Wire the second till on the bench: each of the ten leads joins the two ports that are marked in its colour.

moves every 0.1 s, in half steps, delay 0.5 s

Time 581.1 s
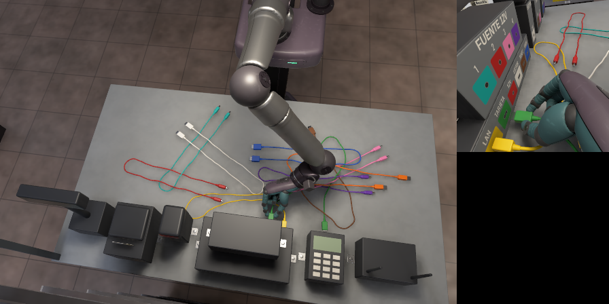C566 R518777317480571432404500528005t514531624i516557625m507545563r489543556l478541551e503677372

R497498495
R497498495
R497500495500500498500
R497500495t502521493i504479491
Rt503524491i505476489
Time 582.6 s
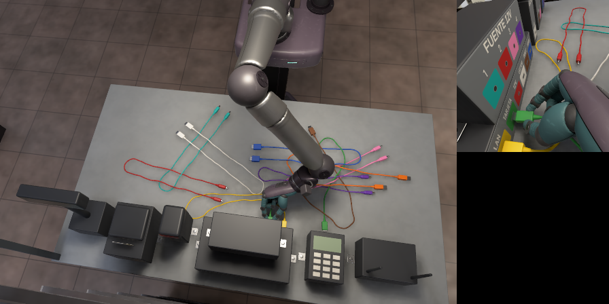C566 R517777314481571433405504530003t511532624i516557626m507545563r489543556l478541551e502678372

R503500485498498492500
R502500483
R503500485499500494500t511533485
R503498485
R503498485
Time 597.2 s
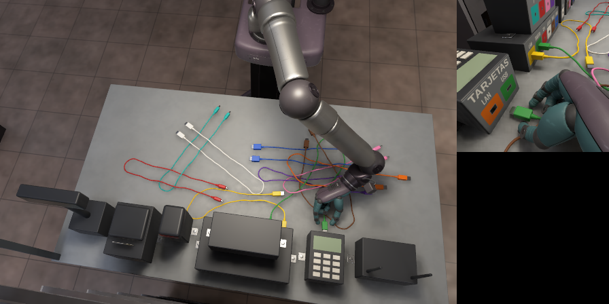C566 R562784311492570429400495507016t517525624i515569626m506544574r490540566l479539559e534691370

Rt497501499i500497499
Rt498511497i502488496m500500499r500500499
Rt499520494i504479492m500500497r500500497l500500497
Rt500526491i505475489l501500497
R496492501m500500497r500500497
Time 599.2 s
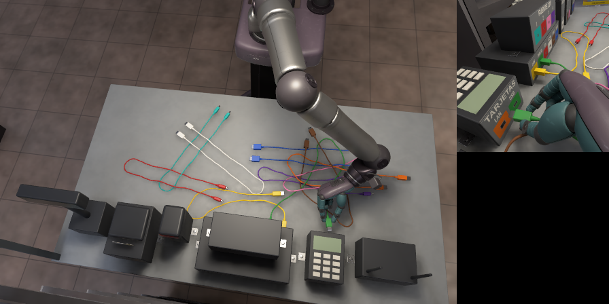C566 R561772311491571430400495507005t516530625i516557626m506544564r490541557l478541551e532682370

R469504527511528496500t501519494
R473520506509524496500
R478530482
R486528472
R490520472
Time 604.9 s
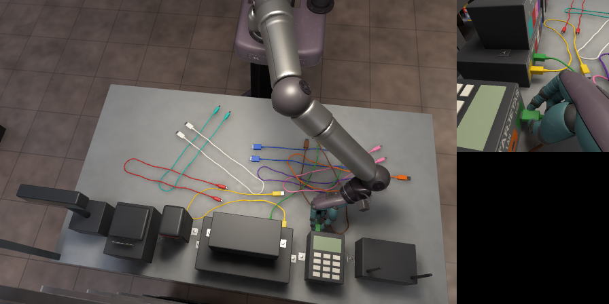C566 R554776304484576437405504529000t505538622i515561627m506545563r489543556l478542551e529688369

R501498494
R502498500
R502498502
R502498502
hold
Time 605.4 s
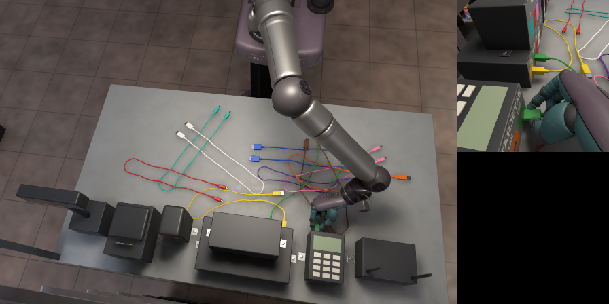C566 R554776304484576437405504530000t504540621i515562627m506545563r489543556l478542551e529688369

hold
Rt509522492i505467486
Rt503508498i501488497
Rt500499500i500501500
Rt500497500i499503500
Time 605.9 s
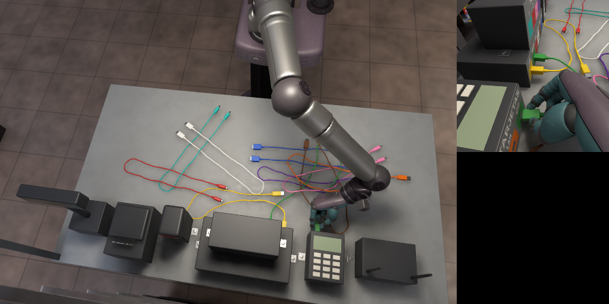C566 R554776305484576437405504529000t505539621i516562627m506545563r489543556l478542551e529688369

Rt501495500i500504499
Rt505485502i499510498m500498503r500500503l501498504
Rt508486502i500508497m500499504r500499504l500499503
Rt507492502i499503498m500499507r501498507l501498506
Rt505498501i500498499m500500506r500499504l500499503
Rm500500506r500501503l500500503
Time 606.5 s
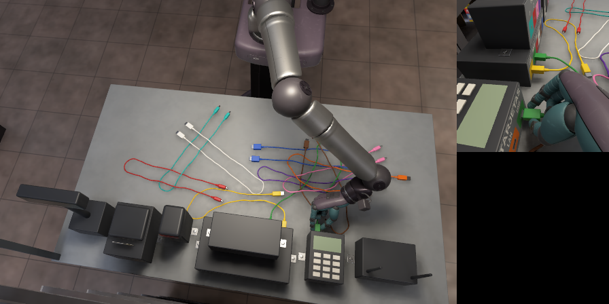C566 R555776304485576436404505529004t505536621i515566628m506545563r489543556l478542551e529688369

Ri500498501m500500502r500500502l500500502
Rt501500500m500500502r500500502
Rm500500502
Rr500500502l501500501
R499498504r500499501l501500501
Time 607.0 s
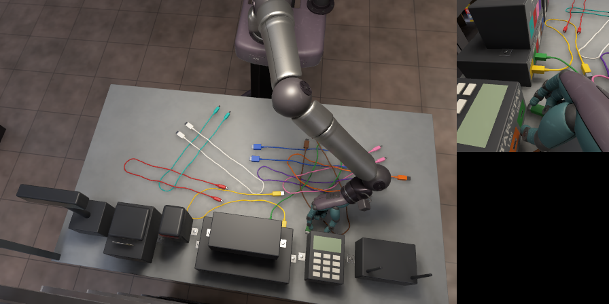C566 R555776304485576436404505529018t514524624i515571625m506544571r490541563l478540557e529687369

R496500511r500499501
R494502520498498502500
R495504526495494505500
R498508529493490508500
R502510528491488508500
R502510526491490508500
R502506518
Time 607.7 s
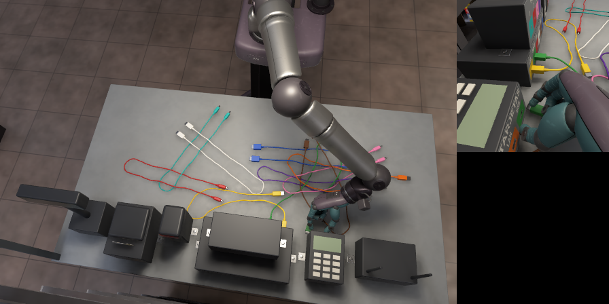C566 R555776305485576436404505529017t515524624i515570626m506543574r490540566l479539559e529687369

R501502512497496503500
hold
hold
hold
hold
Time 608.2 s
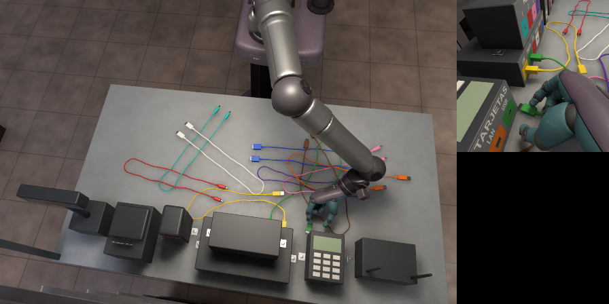C566 R555778310485571432402501522017t515524624i515570626m506543574r490540566l479539559e529686369

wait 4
R499498506500498500500
R499496513500496500500
R500494518500494500500e492494500
R500492518500494500500e492494500
R501494514e492498500
hold
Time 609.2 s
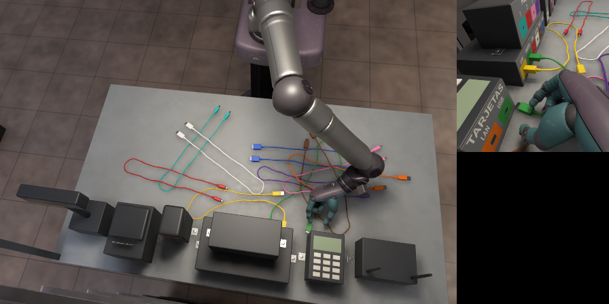C566 R555778311486571431402500521017t515524624i515570626m506543574r490540566l479539559e530686369

hold
hold
Rt500501500i500499499
hold
R499494504i500499500
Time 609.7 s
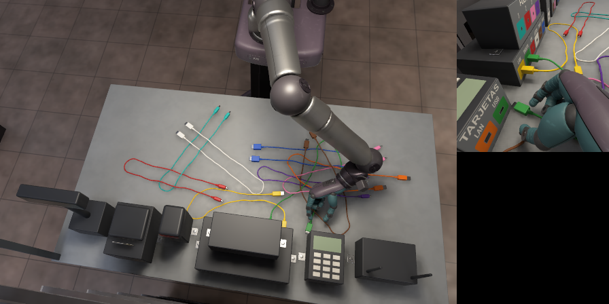C566 R555777314488571430401500517017t515524624i515570626m506543574r490540566l479539559e528685369

R502478518
R503462532500502500500
R502462536501514504500
R496472528502528508500
R492492510502534510500
R491508496502532508500
R490510492
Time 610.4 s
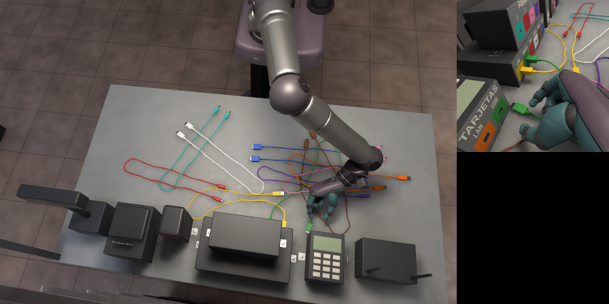C566 R556775316488571430402500517016t515525624i515569626m506544574r490540566l479539559e527683370

R495506497500510502500
R496500501
hold
hold
R490510484
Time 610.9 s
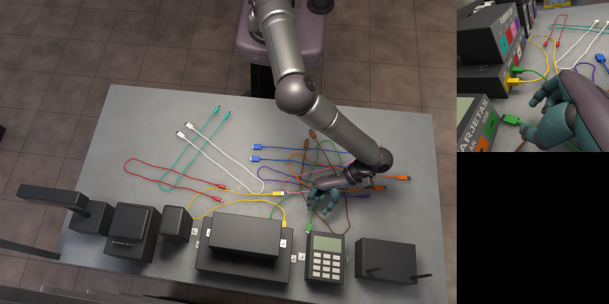C566 R554773318471571435407495536016t515525624i515569626m506544574r490540566l479539559e532686370

R483524467
R477538458500502500500
R477544462
R484544475
R491536488
R495524497
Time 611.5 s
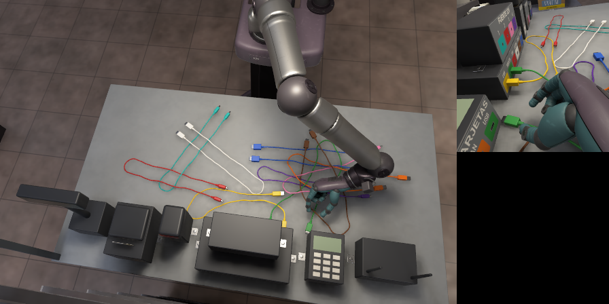C566 R553775315470571436407495538016t515525624i515569626m506544574r490540566l479539559e532688369

hold
hold
hold
Rt498499501
hold
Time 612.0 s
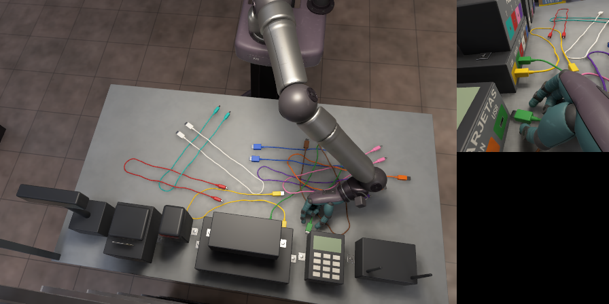C566 R550783310469570436408494538016t515525624i515569626m506544574r490540566l479539559e534696370

Rt498503501i500494500
Rt498504500
Rt498505500i500493500
Rt498506500i501493500
Ri501493500
Rt497506499i501493499
Rt498506498i501493498
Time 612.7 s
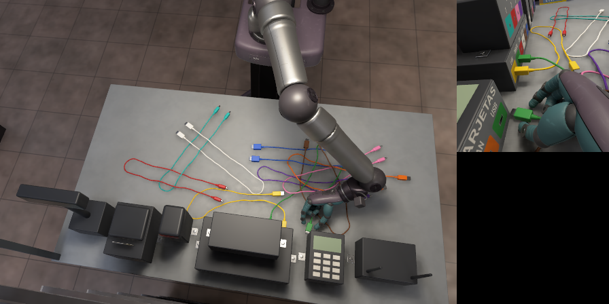C566 R550784310470570436408495538012t517527625i515565626m506544574r490540566l479539559e534696370

Rt498516495i502484495m500500498r500500498l500500499
Rt499524492i504477491m500500497r500500497l500500497
R498500502t500526490i505475489m500500497
R498494502m500500497r500500497l501501497
R498480502m500500497r500500497
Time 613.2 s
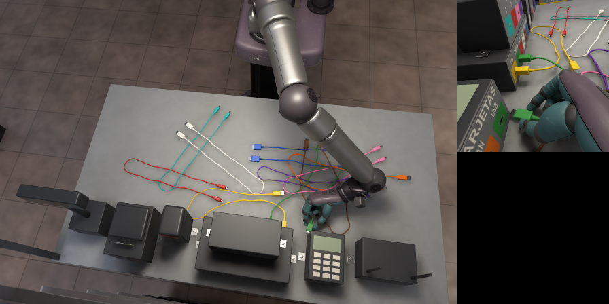C566 R550784310469570436408495538005t518531625i516559626m506544574r490540566l479539559e534696370

R498464502t499522492i504479491m500500497l501501498
R498448502t499515496i503485495m500500497r500500497l500500498
R498444502t499513497i502487496m500500497l500500498
R498448502t499513496m500500497r500501497l500500498
R498460502m500500497l500501498
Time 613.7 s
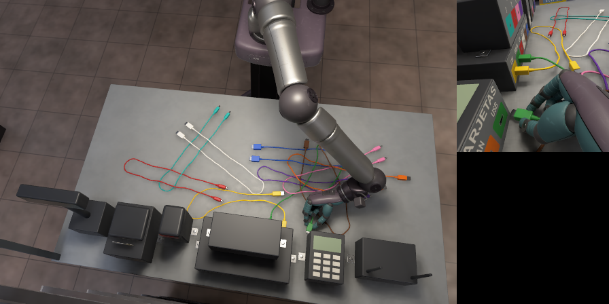C566 R550783310469571436408495538003t518532625i516558626m507544570r490540561l479540555e534695370

Rm500500497r500501498
hold
hold
Rm500501499r499501499
hold
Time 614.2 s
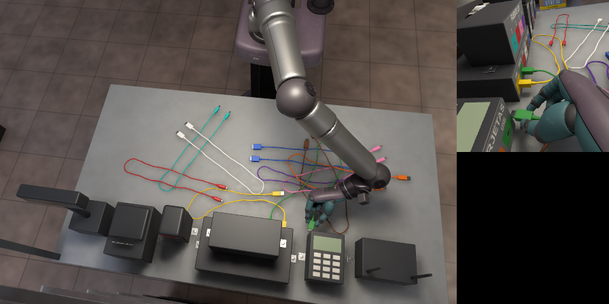C566 R550773310469571436408494538004t516532625i516559626m507544565r490541558l479541552e532688369

R499498504t501515495i503484494r500502499
R506494517500496498500t501518494i503481492
R513490532501490496500
R525494540501482496500t501519494
R530504536501478496500i503482493
R523518511501482496500
R512530487
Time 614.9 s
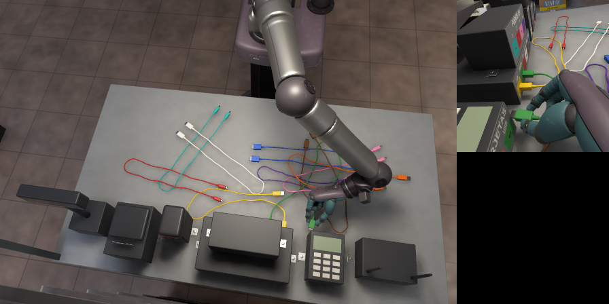C566 R550772310470571436408495538004t516532625i516558626m507545563r490543556l478541551e531687369

R500530471
R496522472
R496508482
R496502493
hold
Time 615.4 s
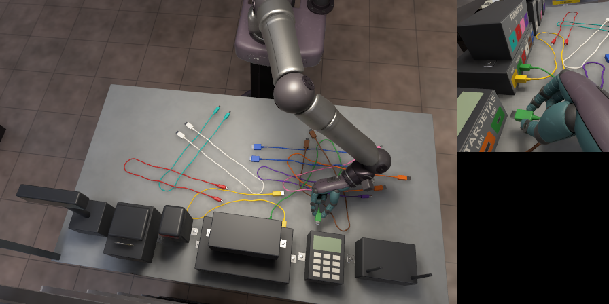C566 R555774315480572434404497526004t515532625i516558626m507545563r490543556l478541551e531684370

hold
hold
R496498499499500496500
R495498495497500495500
R494498493
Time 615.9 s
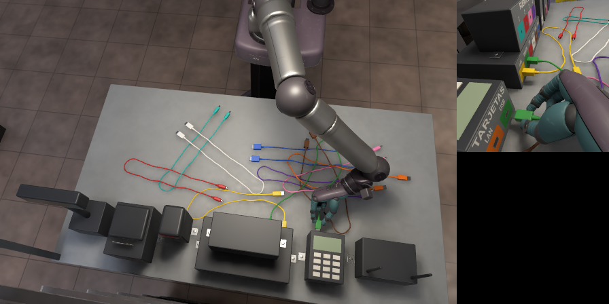C566 R555777310480572434404497526004t515532625i516558626m507545563r490543556l478541551e532687369

R496498493
R497498495
R497498495
R499498494
R499498494500500498500
Rt503521493i504480492
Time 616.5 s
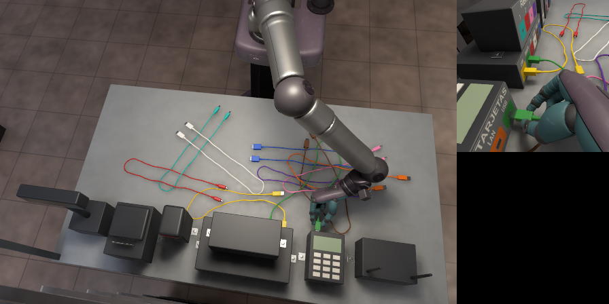C566 R555777309482572433403500526004t515532625i516558626m507545563r490543556l478541551e530687369

R497498497t503524491i504477490
Rt504528489i505474488
Rt504530487i503470485
Rt505533485i504467483
Rt506536483i507465481
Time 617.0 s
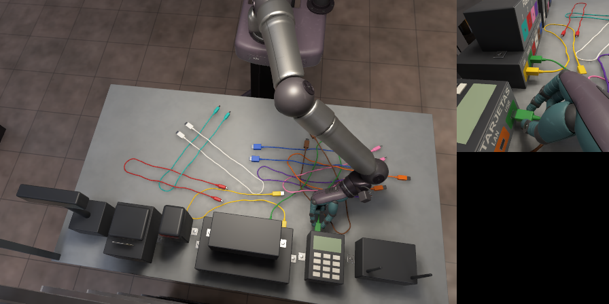C566 R554777308482572433403500526004t515532625i516558626m507545563r490543556l478541551e531687369

Rt507536483
R500498500
R500498500500498498500
R501498496499498496500
R498498492498500492500
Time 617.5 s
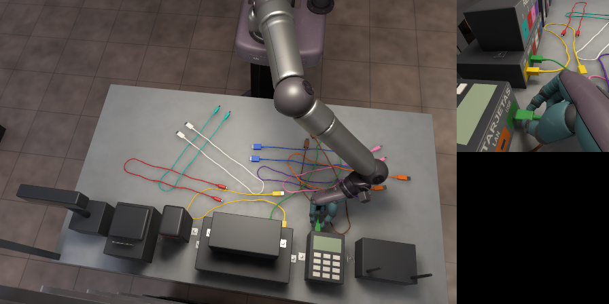C566 R554777308482572433404501526003t514533624i516558626m507545563r490543556l478541551e530687369

R497498488498500492500
R497498486498500490500
R497500484496500491500
R496500480496500491500
R496500482
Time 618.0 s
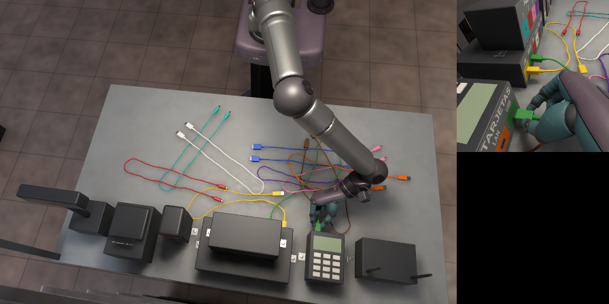C566 R555777308484572433403502526003t515533624i516558626m507545563r490543556l478541551e530687369

R496498482
R498498480
R497500478t507534483
hold
hold
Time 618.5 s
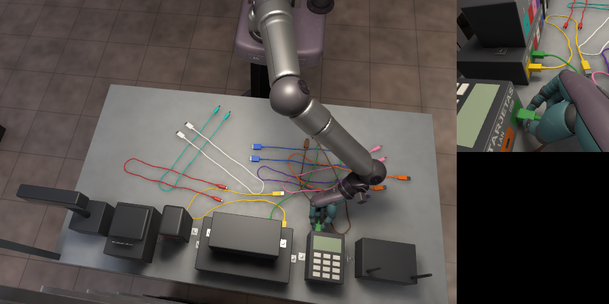C566 R555777306488572432404508526002t512534624i516559626m507545563r490543556l478541551e528687369

hold
hold
R496498482
R494496483
hold
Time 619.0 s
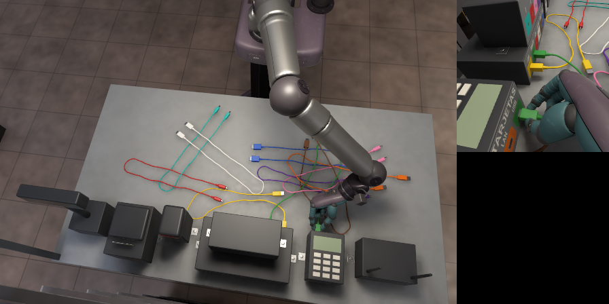C566 R555777305488573432404508527001t509536623i515561626m507545563r490543556l478541551e528687369

Rt511531486i508461480
R499500488
hold
hold
R499498486
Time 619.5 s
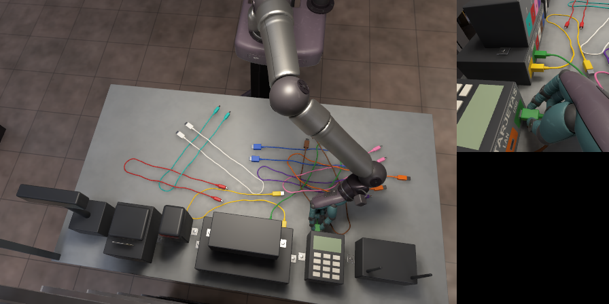C566 R554777304488572432404509527000t508538622i515561627m507545563r490543556l478541551e528687369

R501498484
hold
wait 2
R500500492
R499500496
R498498502
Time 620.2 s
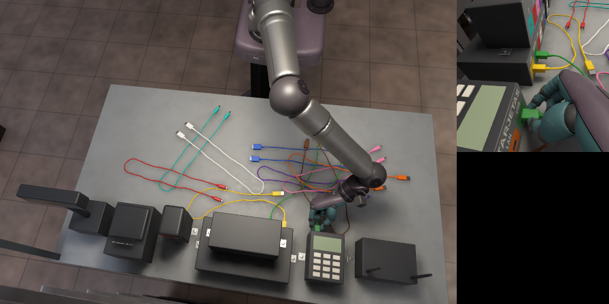C566 R554776304488573432404508527000t507539622i515562627m507545563r490543556l478541551e528687369

R499498506
R499498506
hold
hold
hold
Rt504517494i503479492
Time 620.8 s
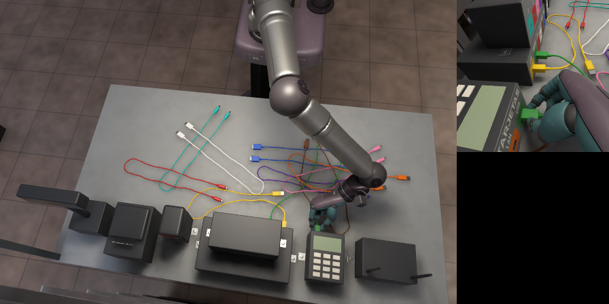C566 R554776304488572432404509527001t508538623i515562627m507545563r490543556l478541551e527686369

Rt499500500i500500501
Rt500498500i500502500
Rt501496500i500504500
Rt503490500i500508498m500500502r500499502l500499502
Rt505490501i500507498m500497504r500497503l500499504
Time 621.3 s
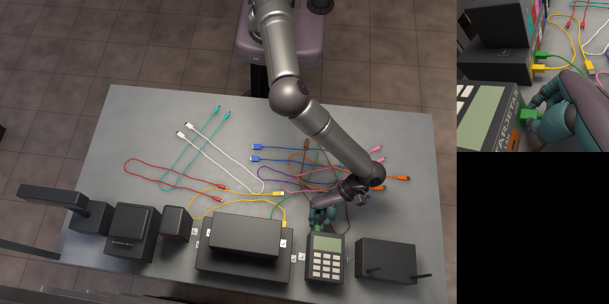C566 R554776305488572432404509526001t509537623i516562627m507545563r490543556l478541551e527686369

Rt505494501i500503498m500500505r500499505l500499503
Ri499499500m500500506r500499503l501499505
R500488510i500498500m500500506r499501504
R501472524t501500500i500498500m500500502r500499505l501499504
R497456544500492500500m499500502l500500502e470458504
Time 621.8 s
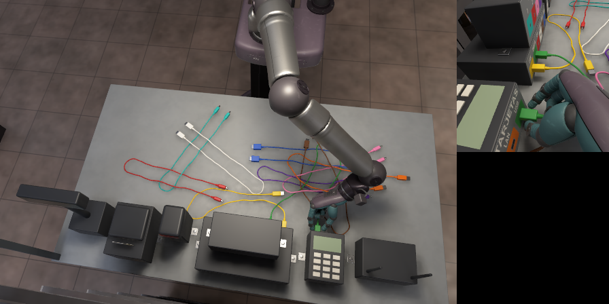C566 R555776305488572432404509526014t511528623i515570626m507544564r490542558l478540553e527686369

R486448560500478502500m499500502r500499503
R470456562499462504500
R456476552499450504500m500500502
R445494541499442504500m500500502
R442502533499440504500
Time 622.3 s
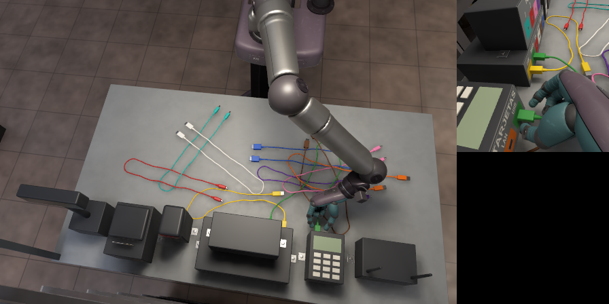C566 R555773308489572431404509525015t514526624i515568625m507544571r490540565l479539559e525682369

R441504531499438504500
R441502531499438504500e419454534
R441502531499436504500e412458539
R441500531499436504500e409462544
R441500529497436505500
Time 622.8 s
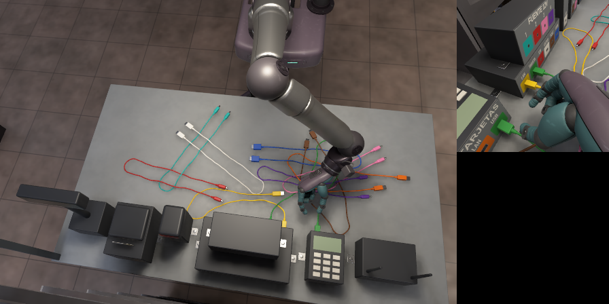C566 R547768318512571431401506489015t515526624i515568625m506543574r490540566l478539559e510668373

R443500529497436503500
R443500529497436503500
R443500529497436503500
R444502526496436501500
R444504526494436501500
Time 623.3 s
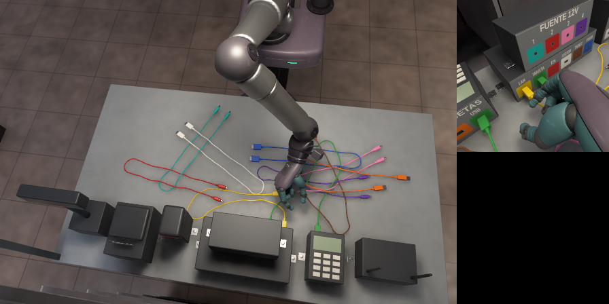C566 R536769324539571442416502446015t515526624i515568625m506543574r490540566l478539559e492659381

R446508524494440501500
R452510523494444501500e370570608
R457512520496448501500e366602625
R464510514496458499500e377624631
R462510506495470503500e431580580
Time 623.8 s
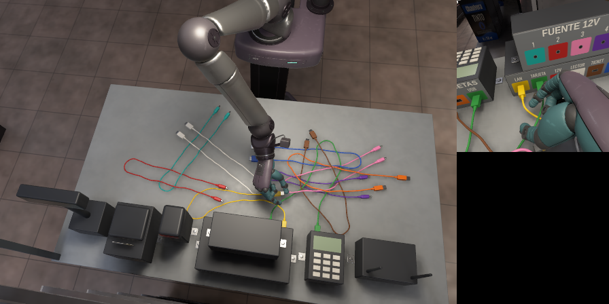C566 R525769330561571464450499413015t515526624i515568625m506543574r490540566l478539559e470658395

R467506501495478503500e502494500
R478504503496478501500e541446452
R485502507498474498500e556434437
R486502511500474498500
R488502511500478500500
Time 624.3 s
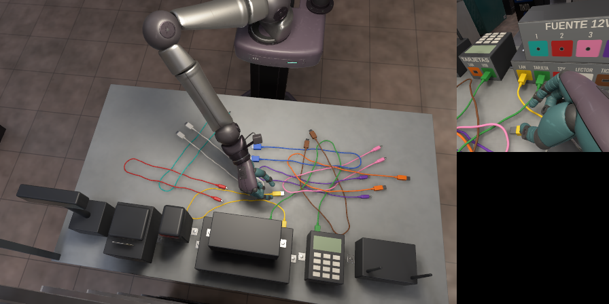C566 R516772335570570486483497401015t515526624i515568625m506543574r490540566l478539559e445676418

R493500508
hold
hold
hold
hold
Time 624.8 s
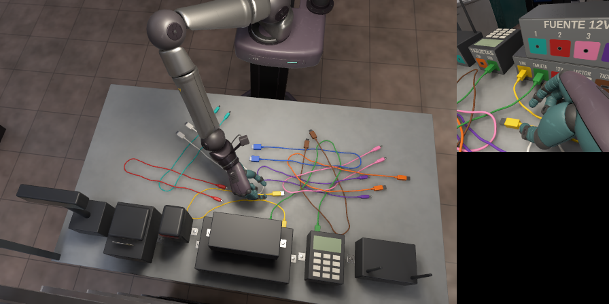C566 R512773336571571496500495400015t515526624i515568625m506543574r490540566l478539559e454666408

hold
R502500502
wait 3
R514506499
R528516498
R542526497500498500500
R546530496
R538534498
R526536498
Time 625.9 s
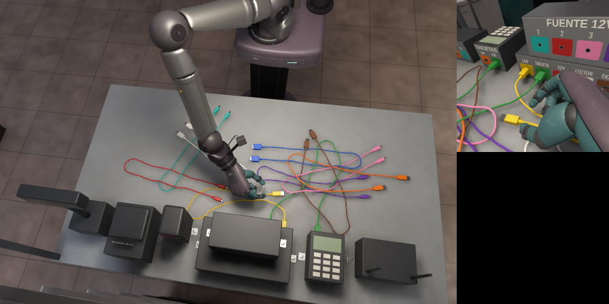C566 R512773336571571498502495400015t515526624i515568625m506543574r490540566l478539559e454666407

R515534501
R508526500
R502516502
hold
hold
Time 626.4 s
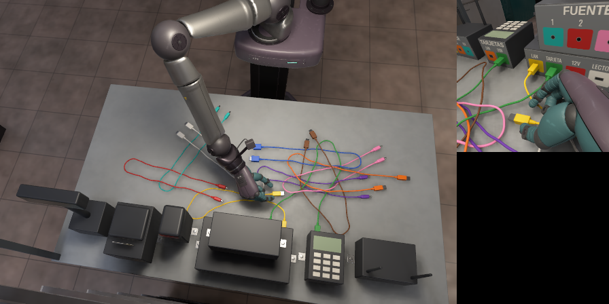C566 R520779336571571499503495400015t515526624i515568625m506543574r490540566l478539559e454674404

R502502502
Re497508503
hold
Rt497499501
hold
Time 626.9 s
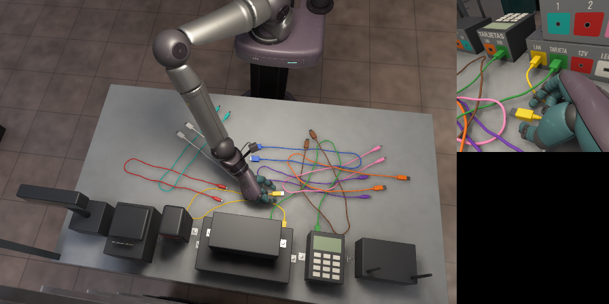C566 R521784335571571499503495400014t516526624i515568625m506543574r490540566l478539559e454677403

Rt498504500i500495500
Rt498505500
Rt498506500i500495500
Rt498505500i500495500
Rt498505500i500495500
Rt497506500i500495500
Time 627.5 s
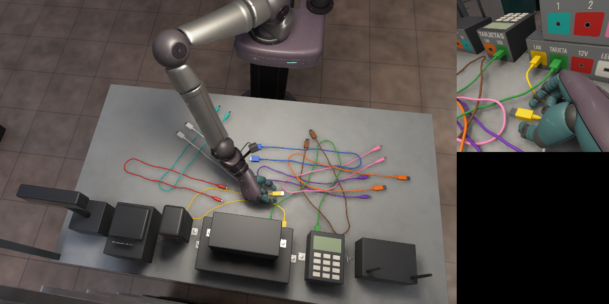C566 R521784335571571499503495400013t517527625i515567625m506543574r490540566l478539559e454678403

Rt498506500i501494500
Rt498507498i501493498
Rt499517494i503483494m500500497r500500498l501500498
Rt500526490i505475490r500500497
R500494502t500527489i505474489m500500497l501500497
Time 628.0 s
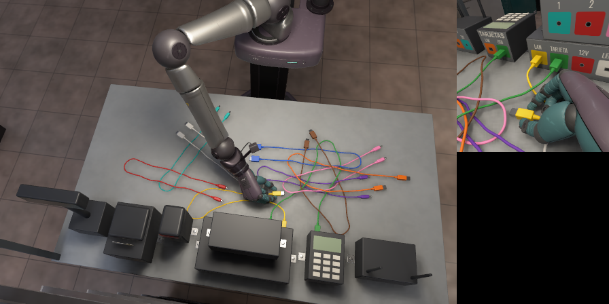C566 R521784335571571499503495400004t518533625i515560626m506543574r490540566l478539559e453678403

R500482502m500500497r500500497
R500464502t500523491i504478491m500500497r500500497l501500498
R498448502t499516495i503485495m500500497l500500498
R498444502t499514496i502487496m500500497r500500497l500500498
R500450502i500486495m500500497l500500498
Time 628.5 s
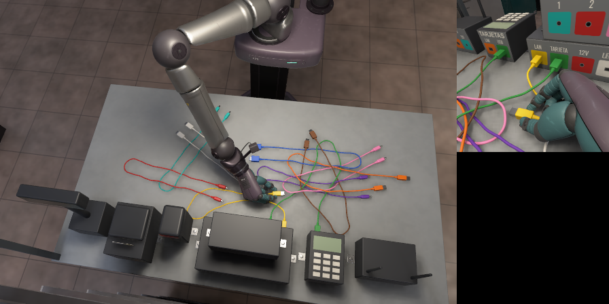C566 R521784335571571499503495400001t518534625i516558626m506543571r490540563l479539557e453678404

R500462502m500500497r500501497l500501498e504470509
Rm500500497l500501498
hold
Rm500501498r500501499l500501499
hold
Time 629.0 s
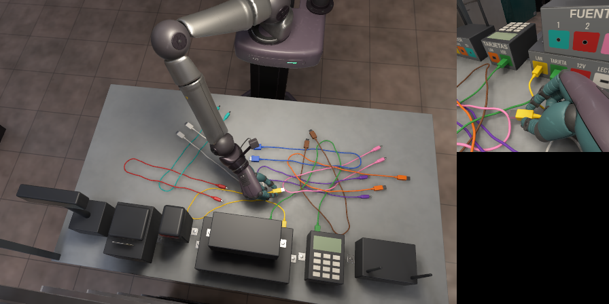C566 R521774335571571498503495400002t515534625i516559627m506544567r490540559l479540554e455669405

hold
Rr499501499l500501499 B501504500
B504514500
B508529500
B512542500
B515551500
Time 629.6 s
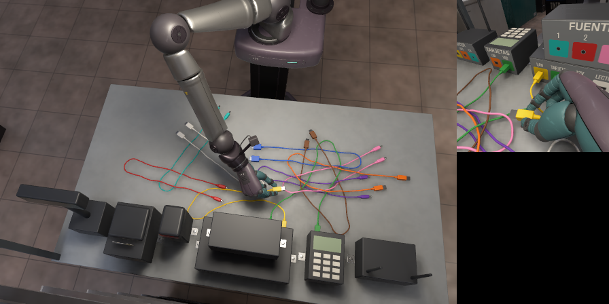C566 R521772336571571499503495400002t515534625i516559626m506545563r490541557l478541552e455667406

B516554500
Rt500515495m500500499r500501500 B515553500
B513546499
B510536499
B506522500
